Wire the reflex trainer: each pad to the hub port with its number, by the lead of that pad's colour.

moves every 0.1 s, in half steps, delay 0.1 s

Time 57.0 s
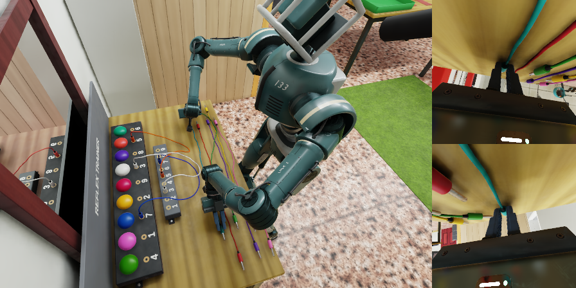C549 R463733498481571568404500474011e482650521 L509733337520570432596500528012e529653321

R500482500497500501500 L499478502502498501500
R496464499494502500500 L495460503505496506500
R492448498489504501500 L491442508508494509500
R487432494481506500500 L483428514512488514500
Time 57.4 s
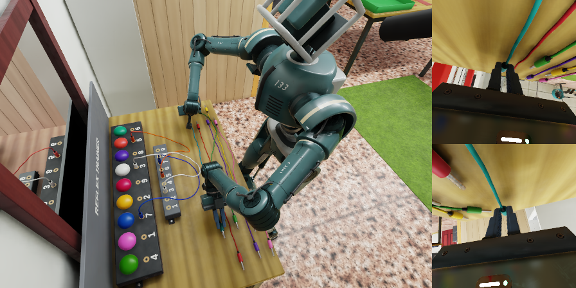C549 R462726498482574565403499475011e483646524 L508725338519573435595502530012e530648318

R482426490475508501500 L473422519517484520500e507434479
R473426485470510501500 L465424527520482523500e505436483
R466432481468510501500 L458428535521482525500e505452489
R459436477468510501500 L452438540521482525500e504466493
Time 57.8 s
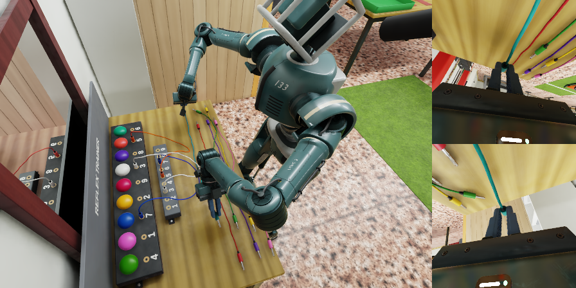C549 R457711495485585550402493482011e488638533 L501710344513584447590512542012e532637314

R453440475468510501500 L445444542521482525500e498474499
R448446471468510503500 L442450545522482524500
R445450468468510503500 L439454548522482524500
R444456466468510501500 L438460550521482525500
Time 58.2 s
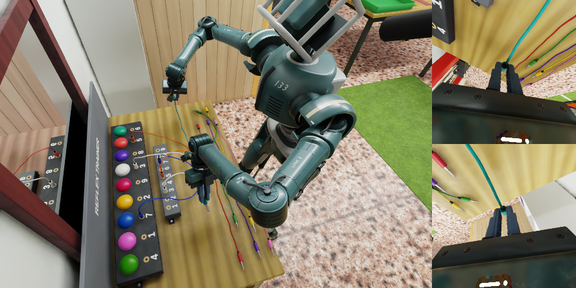C549 R448701490487594532401489490011e490634536 L491700352505592461582519554012e531633314

R440460465468510501500 L436464551521482525500
R438466464468510503500 L435468553521484525500
R437470462468510503500 L433472555521484525500
R435474461468508501500e484492483 L433476555521482525500
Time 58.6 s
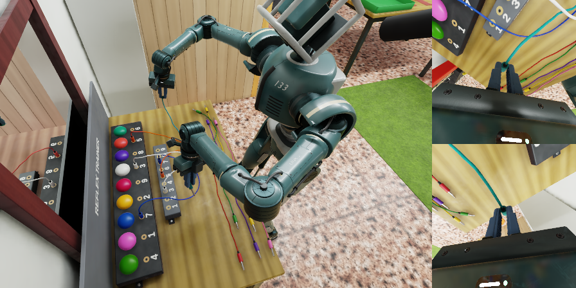C549 R433692481487599508401487502011e488632534 L475692364490597476568524569012e527632318

R433478460468508501500 L433480555523482526500
R433482460468510503500 L432484557523482526500
R433486460468510503500 L432488557521482525500
R431490460468510503500 L432490558521482525500
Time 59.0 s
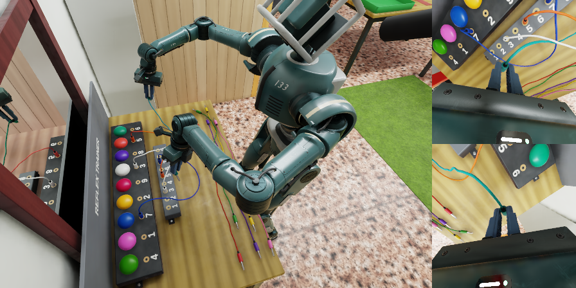C549 R419688473486598486401488511011e484632529 L461688376474596489554523581012e522633323

R431498458468510503500 L432494558521482525500
R431508458468510503500 L434502559521482525500
R435518461468510501500 L436510560521484525500
R442534465468510501500 L442524558521484525500
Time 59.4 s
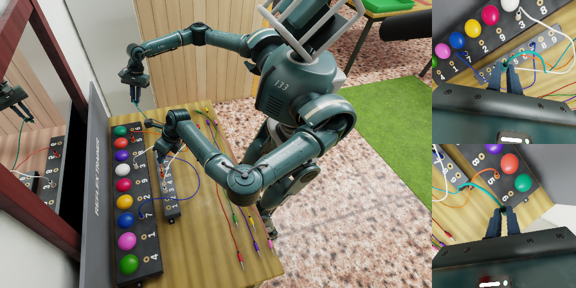C549 R407689466484593468403490520011e480635523 L449688386460592498541519589012e518636328

R451548470468510503500 L452540554523482526500
R467564479468510503500 L472562544521482525500
R479574487468510503500 L492576531521482525500
R491572495468510503500 L509578519521482525500
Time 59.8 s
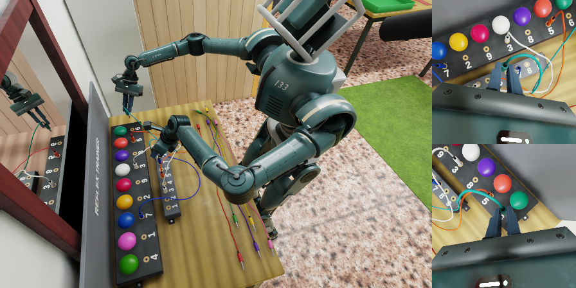C549 R397702460479582446405495530011e478647516 L440700397442581507524510597012e517649334

R497562497470510501500 L514568510520484525500
R500542500477508501500 L513548504515486519500e526548489
R501526498483506501500 L510530503511490512500
R500512500 L504512501506496506500
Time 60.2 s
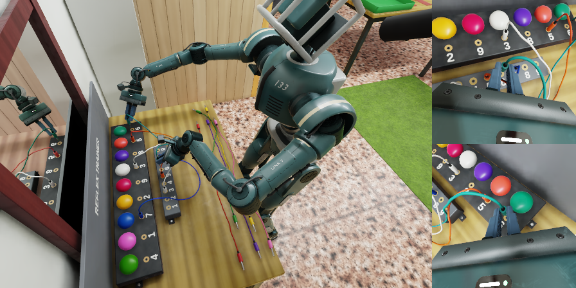C549 R397712460474571434407499536011e481656516 L443711399431571509514501599012e522660332

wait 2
R500500500
hold
R502500501 L501502498
R503502503 L501506496
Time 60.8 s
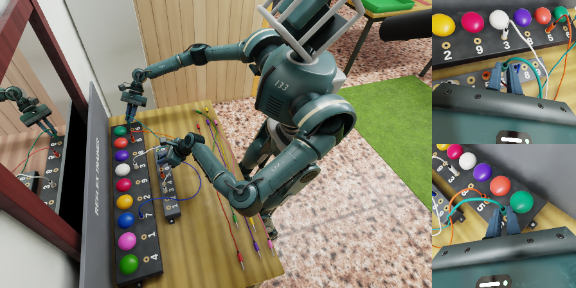C549 R397712460474571434407500536011e481656516 L443711399430571510514500599012e523661332

R505508506 L501510496
R503514503 L501516498
R500516500 L501520498
R500518500 L500520500
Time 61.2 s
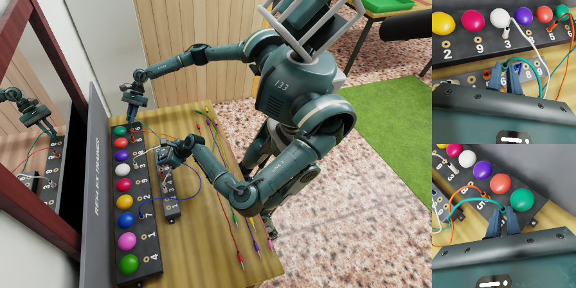C549 R398714461474571434407500536011e482657516 L443713399430571510514500599012e523662332

R500516500 L499518497
R500512500 L498514499
R498508499 L500510500
hold
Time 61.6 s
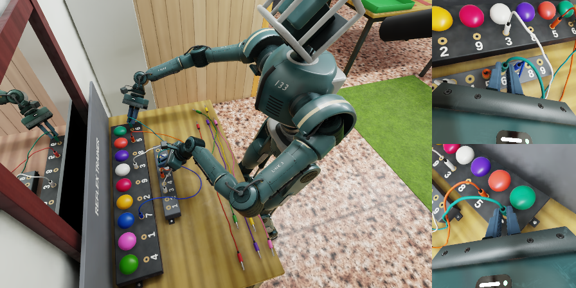C549 R398717461474571434407500536011e482659515 L443716399430570510514500599012e524664333

hold
hold
R500502500 L501508498
R500504500 L503516497
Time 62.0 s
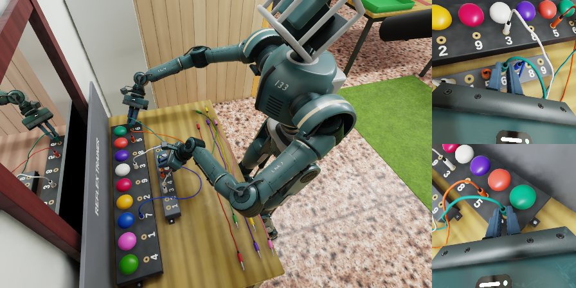C549 R398718461475571434407500536011e481659515 L443717399430570510514500599012e524664333

R500508500 L503522497
R500510500 L505528497
R500514500 L506536495
R499514502 L508538496
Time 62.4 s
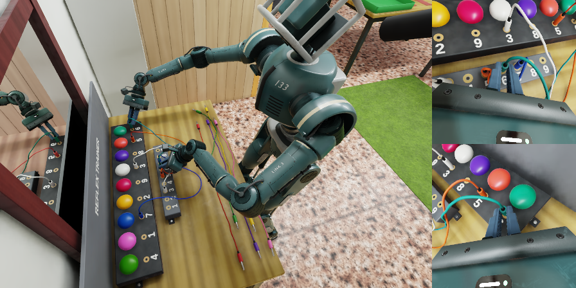C549 R398718461474570434407500536011e482659514 L443720399428569510514500599012e525666333

R499514502 L508540496
R499514502 L508544496
L508540496
hold
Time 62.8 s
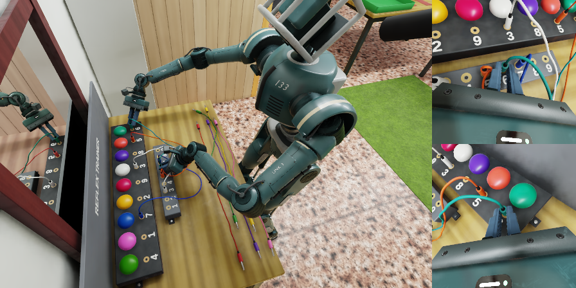C549 R398720461474570433407500536011e482660514 L443722399427568510514500599012e525668334

hold
R499516502 L508534496
R499522504 L508536496e499502504
R501530504 L506530495
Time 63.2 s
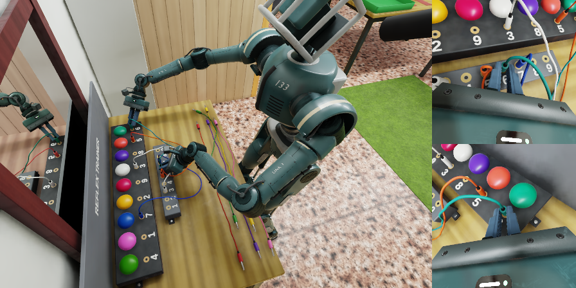C549 R398720461474569433407499536011e482660513 L443722399427568510514500599012e525668334

R501538504 L506524495
R501542504 L503518497
R501538504 L503514497
R501534504505500497500 L501510496
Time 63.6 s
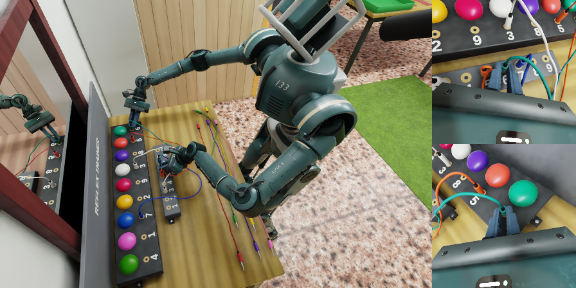C549 R398722461474569432407500536011e482662512 L443722399428568510514500599012e525667334

L501508498
hold
hold
R503538505 L501506498
L501502498
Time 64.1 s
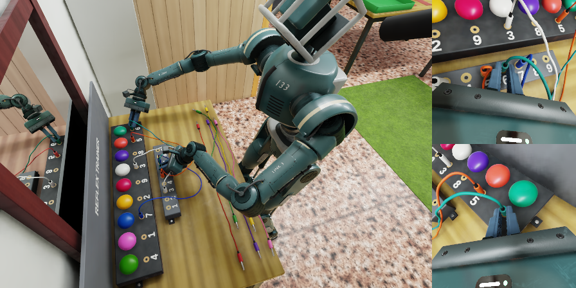C549 R398722461474568432407500536011e482662511 L443722399429569510514500599012e525667334

R501528504
R501516503 L501498498
R500506500
R500500500
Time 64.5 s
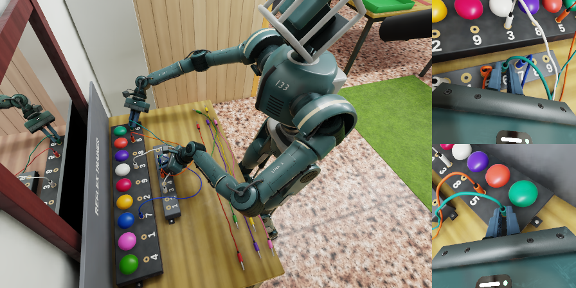C549 R398722461474569432407500536011e482662512 L443722399429570510514500599012e524667334

R501498498
hold
hold
hold
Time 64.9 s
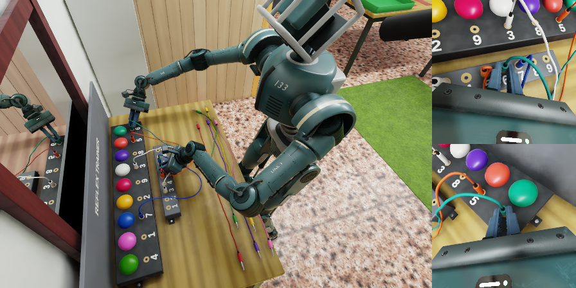C549 R398722461474571434407500536011e481661513 L443722399430570510514500599012e524666334

hold
L500500500500500500500
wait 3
R500498500498500499510 L500500500500500500510
L500500500500500500509
R500498500
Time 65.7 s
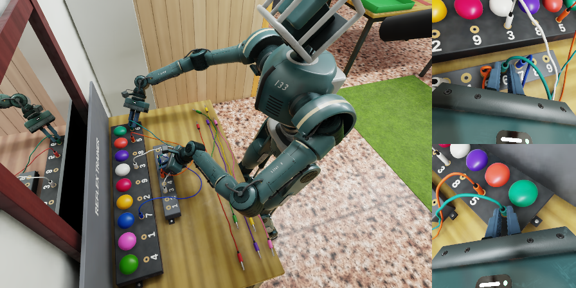C549 R397722461474570434407500536017e481661512 L443722399430570510514500599019e524666334

hold
R499500502 L502498494
R503494505 L509490492
R505482512502498501500 L516478488499500497500
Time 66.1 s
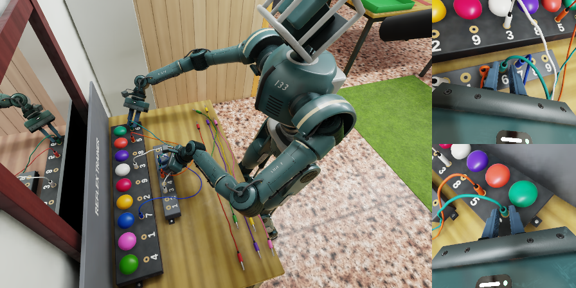C549 R397722461475570434407500536021e481661512 L444722399430570511515500599021e524666334

R511468520508498500500 L528460485495502494500
R520456525515496500500 L538444478491506489500
R529446528523492499500 L551438470484512483500
R537444528528490498500 L559438460480516477500
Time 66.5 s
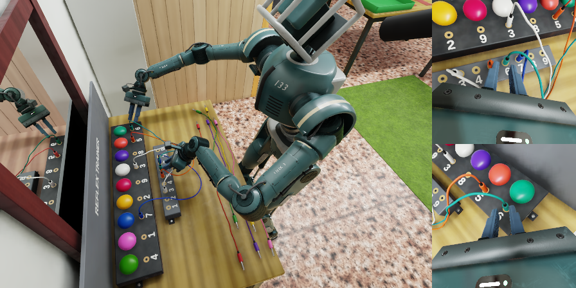C549 R401713466477577440406497533021e483654522 L452711395436576509519505598021e526658327

R544446526532490499500 L563446452479518475500e512430454
R552454522532490497504 L563454446479518475504e518432455
R557458518532490497500 L563460438479518475500
R562462515532490497500 L562468435479518475500
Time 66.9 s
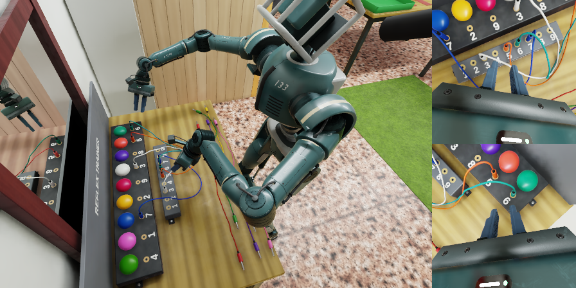C549 R410703470481587455404492526025e486646529 L463702385449586504531514594025e528648320

R567468512534490500500 L563474432477518474500
R568474511532490499500 L564478430477518474500
R571480507532490497500 L562484427479518475500
R574484506532490497500 L562488427479518473500
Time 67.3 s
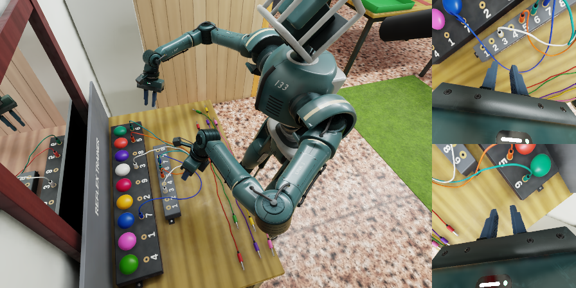C549 R426696472484596478402488516025e489638535 L478696369467594494548522585025e537637310

R574490504532490497500 L563492425477518472500
R574494504532490497500 L562494427477518474500e539476474
R574498504532490497500 L561498425479518475500e541478477
R575504502532490497500 L561502425479518475500e540482479
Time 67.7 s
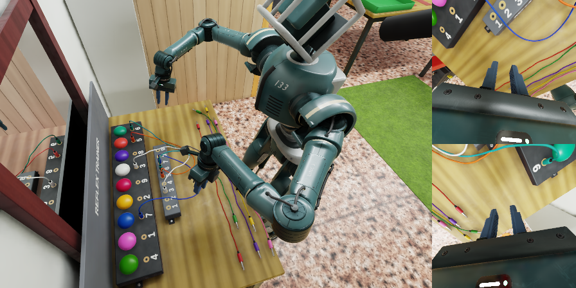C549 R439695473486599497401487507025e490636536 L489695356481597484561524576025e544634306

R575510502532492497500 L561508425479518475500
R573514502532492497500 L560510427477518474500
R572520503532490497500 L558514426477518474500
R571524501532490497500 L558518426479516475500
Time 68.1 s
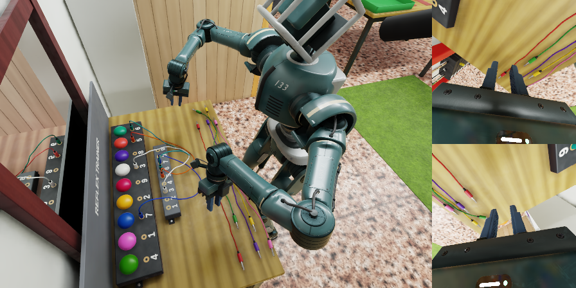C549 R455697473487597519401487497025e488636534 L502696340496595470574522563025e552631302

R568532502532490497500e473510465 L558526428479516475500
R565538501532490497500 L557532430478518476500
R558546501532490497500e467514450 L555538431476518476500
R552552501530490499500e465508437 L554546435477518474500
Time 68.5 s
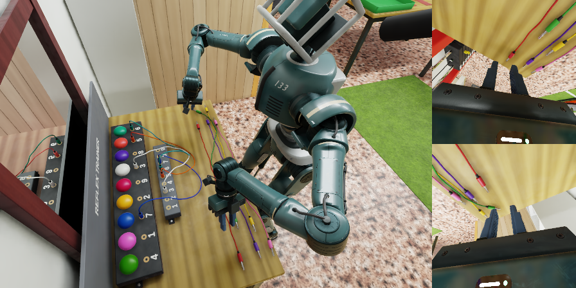C549 R469704474486591540401491487025e483639526 L514702325508589456585517550025e560632299

R544560501530490499500e463506424 L547560441479518475500
R534564500532492497500e462508413 L540566452479518475500
R521562500532492497500e469518411 L527568468478518476500
R510552501528492498500 L516562482479516479500
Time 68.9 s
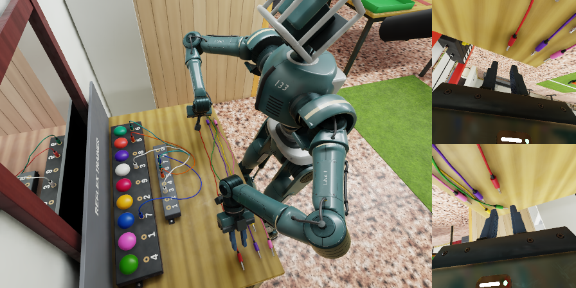C549 R477716474484579559402496479025e475641511 L524714314517579441593507536025e562636299

R504536499521494498500 L507546492486512483500
R503520499513496498500 L503526499491506489500
hold
hold
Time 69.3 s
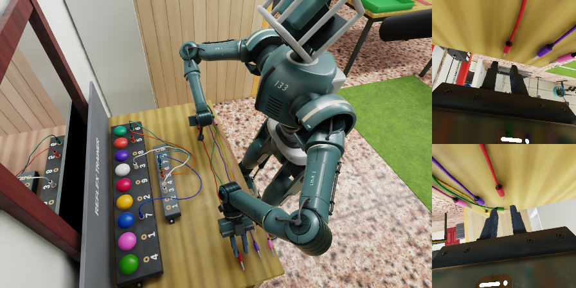C549 R478723474482571568403500475025e472646499 L525723312521570432596500529025e554642302

hold
R501522498 L499520502502502501500e490504505
R499542496 L496540505
R501552496500498500500 L496550505500502500500
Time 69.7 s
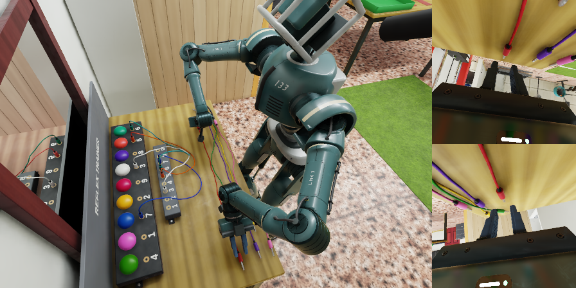C549 R478727474482571568403500475025e473649498 L525727313520571432596500528025e552644303

R501548496 L499546502500502500500
R501530498 L502530501
hold
hold
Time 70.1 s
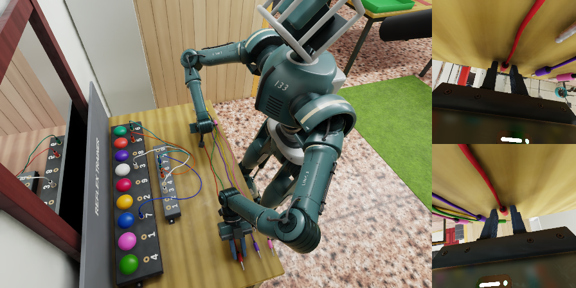C549 R478734473481571568404500474025e473652495 L525733313520571432596500527025e550647305

R500500500500500500475 L500500500501500503475
hold
L500500500500500500500
hold
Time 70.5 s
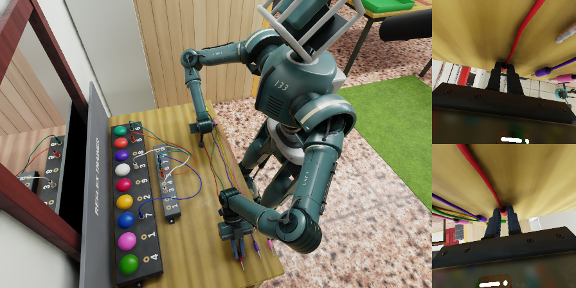C549 R478734473481571568404500474012e473652495 L525733313519571432596501527012e550647304

hold
hold
R500492500 L500488500
R500482500 L497474501
R498464499494502500500 L490452505503498503500
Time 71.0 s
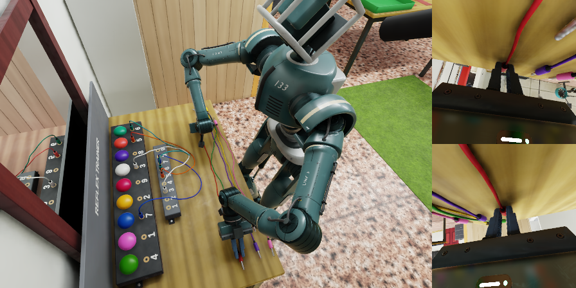C549 R478732473482571568404500474011e473651496 L524730313519571432596500527012e551646304

R497450497489504501500 L482432511508496507500
R492436493480506502500 L468418522517494512500
R486430490474508502500 L455416532522492515500
R480430483470510501500 L441422540524490516500
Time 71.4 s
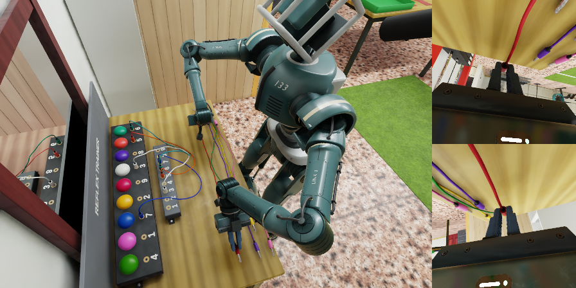C549 R477722472483578561403496477011e473645502 L520717316516578439595504530012e554640301

R475434478468510501500 L431430546526488518500
R471438472468510501500 L424440550526488518500
R466440468468510501500 L421448553526490518500e470474510
R463446465468510501500 L418454556526490518500
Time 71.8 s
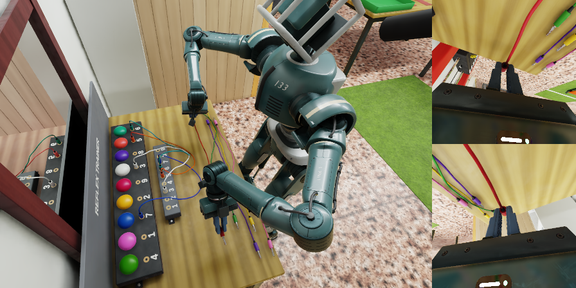C549 R471706466486591540401491487011e476634515 L503702327509590458591510540012e552632302

R459450464468510501500 L415458558528490519500
R456454461468508501500 L415466558528490519500
R453458456468508503500 L413470559526490518500
R452464454468510503500 L413474559526490518500
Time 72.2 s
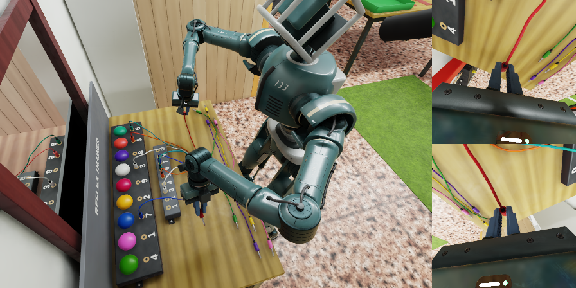C549 R463697459487597522401488495011e478631520 L487695338500597474587513548011e546630305

R452468454468510501500e504488508 L413476559526490518500
R450472453468510501500 L413478559528488519500
R448474452468510503500 L412482561528488519500
R446480450468510503500 L410486560525490520500
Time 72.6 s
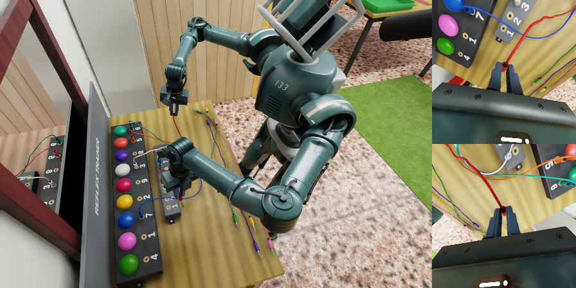C549 R451690448487599498401487506011e479629521 L467690352487599495580513559011e535631312

R447484448468510503500 L410488560525490520500
R447490448468510501500 L410492560526490518500
R445496447468510501500 L412496561528488519500
R448506446468510503500 L410502562527488521500
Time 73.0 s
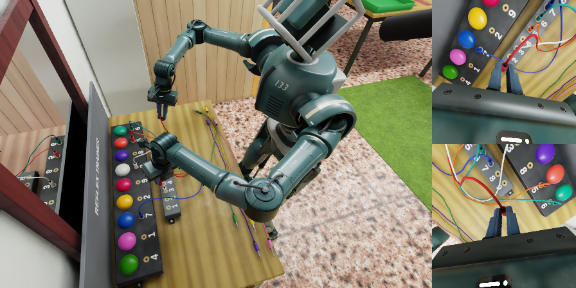C549 R439688437485596476402489517011e478632519 L448688365474596511573512567011e526635319

R451516447468508503500 L410508560525490520500
R463536457468508503500 L413516559525490520500
R477556468466510502500 L415530558526490518500
R493568481466510502500 L426552548526488518500
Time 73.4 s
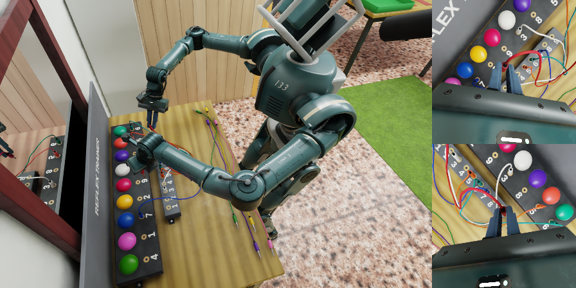C549 R432693429482589459403491524011e477637517 L432690376462589524567509573011e520639326

R506572494466510500500e524546530 L442572539525488520500
R515566500468510501500e527540534 L466584521525488520500
R516556503470510501500e528536532 L485582508525490520500
R514540502477508501500 L497562501520492517500
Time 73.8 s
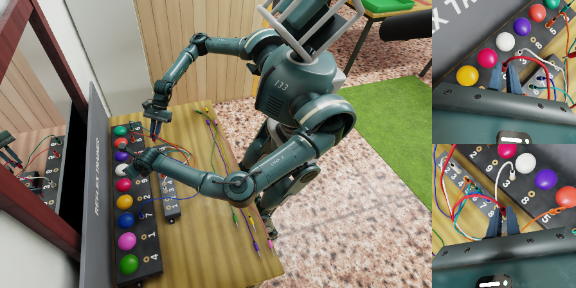C549 R433707428477577441406497533011e481647522 L421705383448578536560503580011e518651334

R508524502483506501500 L501538498514494510500
R504510501 L500518500
hold
R500500500
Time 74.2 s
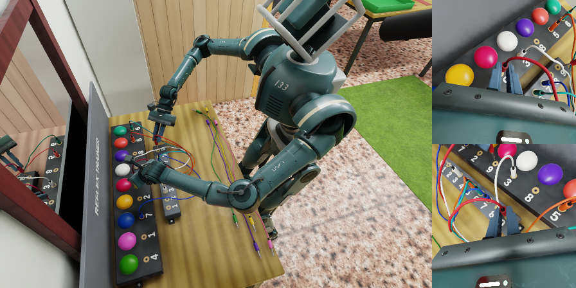C549 R434712428474571434407500536011e485651526 L421712383442571541557500582011e521660333

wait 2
R499504497 L503502499
R497508497 L503506497
R499514497 L503514497
R498516499498500499500 L501516498
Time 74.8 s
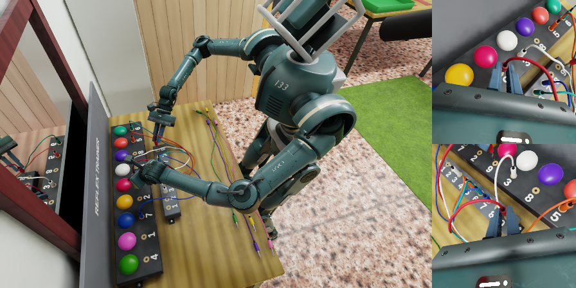C549 R434713428474571434407499536011e485652525 L422712382442571541558500582011e522660333

R500518500 L500518500
R500518500 L500516500
R500516500 L500514500
R500512500 L500512500
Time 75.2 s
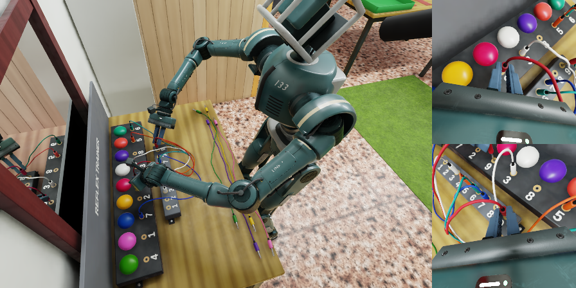C549 R434717428474570434407500536011e485654524 L421716382442571541558500582011e522662334

hold
L500502500
hold
hold
R500506500 L501502498
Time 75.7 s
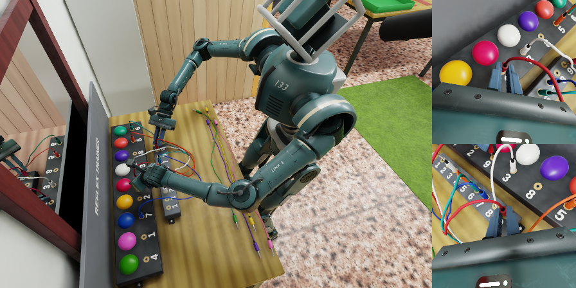C549 R434718428474570434407500536011e485654524 L421717382442571541558500582011e522662334

R499514502 L501506498
R501522503 L501508498
R501530504 L502512501
R503536505 L503516499
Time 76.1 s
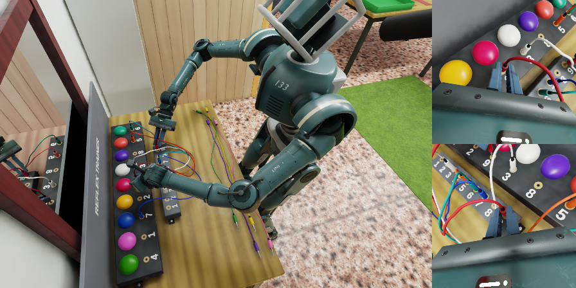C549 R434720428474570433407500536011e485655524 L422717382442570541558500582011e522663334

R503536505 L503516499
R503542505 L503518499
R501542504 L503520499
R503534505
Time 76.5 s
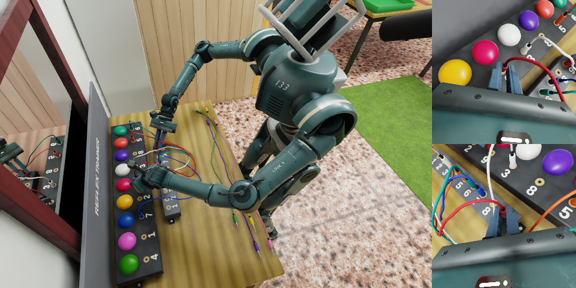C549 R434723428473568432407499536011e486657523 L422718382441570541557501582011e522663335

hold
hold
R503536505 L503520499
R501538504 L503528497
R501532504 L503536497
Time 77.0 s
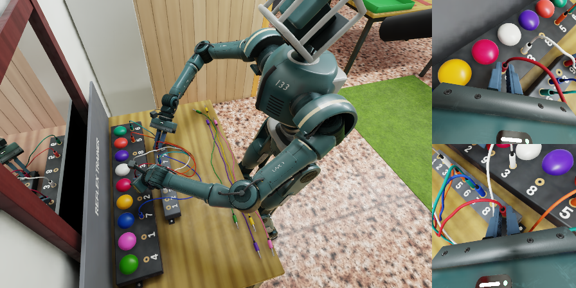C549 R434723428473568431407499536011e486657523 L422719382441569541557501582011e522664335

R501526503 L505544497
R501520503 L506548495
R500514500 L506550495
R500512500 L506544495
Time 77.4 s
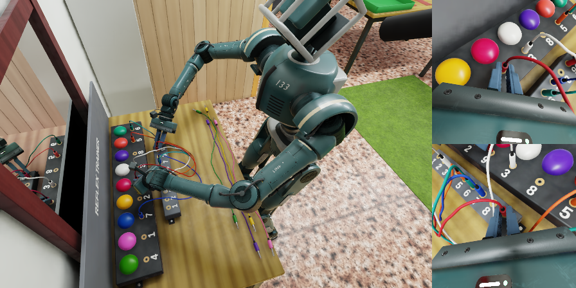C549 R434723428473568432407499536011e486657523 L422721382440568542558500582011e523666336

R499508497
hold
hold
R499506497 L508538496
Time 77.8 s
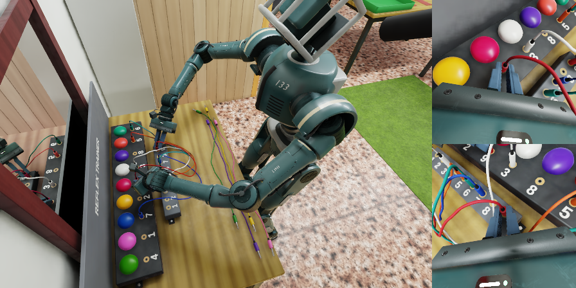C549 R434723428474570433407499536011e485657523 L421722382440568542558500582011e523666336

R499502497 L508540496
R499500497 L505530497
R499498497 L505518497
L503506499
L502498501
